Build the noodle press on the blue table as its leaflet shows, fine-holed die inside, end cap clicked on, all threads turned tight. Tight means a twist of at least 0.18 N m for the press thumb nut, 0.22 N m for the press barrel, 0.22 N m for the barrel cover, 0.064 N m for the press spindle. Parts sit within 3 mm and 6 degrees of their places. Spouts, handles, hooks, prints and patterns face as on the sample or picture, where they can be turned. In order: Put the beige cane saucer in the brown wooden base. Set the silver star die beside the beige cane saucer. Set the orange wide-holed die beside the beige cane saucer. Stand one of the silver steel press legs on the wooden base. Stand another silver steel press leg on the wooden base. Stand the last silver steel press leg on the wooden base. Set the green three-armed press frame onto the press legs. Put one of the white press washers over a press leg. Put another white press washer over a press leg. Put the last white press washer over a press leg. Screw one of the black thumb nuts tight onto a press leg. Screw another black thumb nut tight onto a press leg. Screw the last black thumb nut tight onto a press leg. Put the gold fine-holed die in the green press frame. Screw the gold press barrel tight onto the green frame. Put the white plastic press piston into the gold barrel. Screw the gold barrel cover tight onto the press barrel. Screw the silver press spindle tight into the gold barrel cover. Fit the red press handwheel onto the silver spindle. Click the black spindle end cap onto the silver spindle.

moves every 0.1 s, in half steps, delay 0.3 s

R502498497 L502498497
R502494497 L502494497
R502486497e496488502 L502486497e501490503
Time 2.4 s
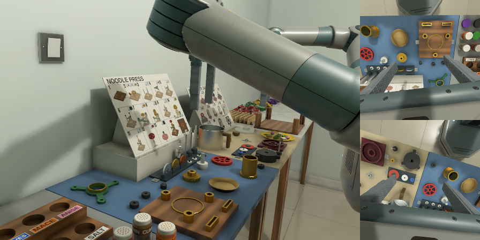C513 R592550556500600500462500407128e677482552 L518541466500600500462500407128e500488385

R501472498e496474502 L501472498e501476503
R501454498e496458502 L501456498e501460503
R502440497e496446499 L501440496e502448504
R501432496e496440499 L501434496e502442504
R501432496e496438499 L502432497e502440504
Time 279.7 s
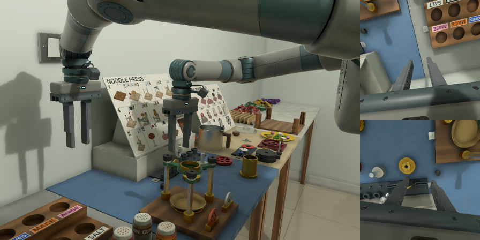C513 R503586498500600500433500426060e569516550 L433570447500600500443500418038e477478378

R497520539
R499508519
hold
hold
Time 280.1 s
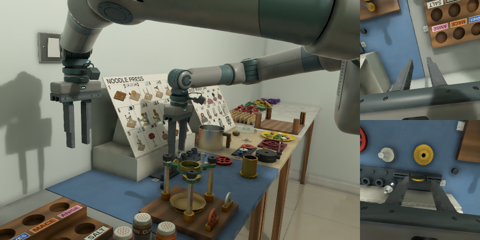C513 R502594513500600500449500414060e575518555 L433570447500600500443500418038e477478378

hold
hold
hold
hold
R499498497
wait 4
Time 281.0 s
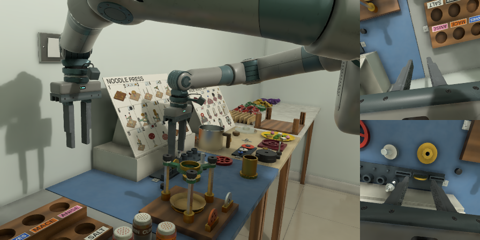C513 R501595514500600500451500413060e576518555 L433570447500600500443500418038e477478378

R503504499
R503512499
R503528499
R503542499
R503552499
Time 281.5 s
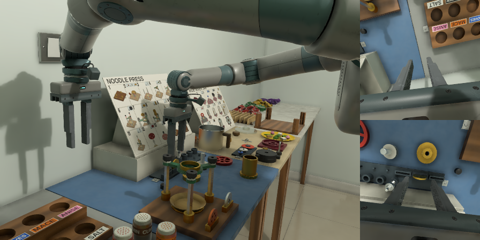C513 R501595514500600500451500413060e576518555 L433570447500600500443500418038e477478378

R503556499
R503546499
R501534498
R503520499
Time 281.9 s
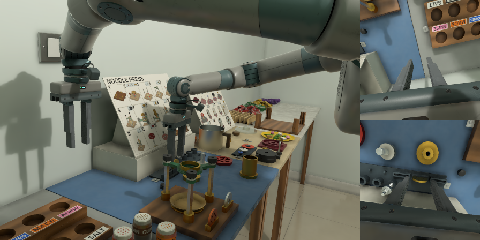C513 R501601514500600500451500413060e576521554 L433570447500600500443500418038e477478378

hold
hold
R503498499500500500470
hold
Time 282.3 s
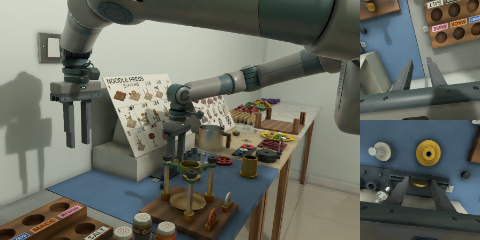C513 R501607514500600500451500413060e576525553 L433570447500600500443500418038e477478378

R501498498
hold
hold
hold
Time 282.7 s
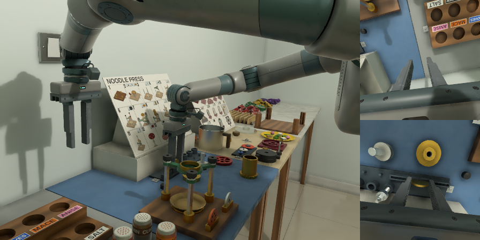C513 R501608514500600500451500413047e576525553 L433570447500600500443500418038e477478378

R503486499
R501472498
R502448494500502500500
R503428485500504500500e489464505
R506416458500512500500e481462499
R507414432500520500500e471464490
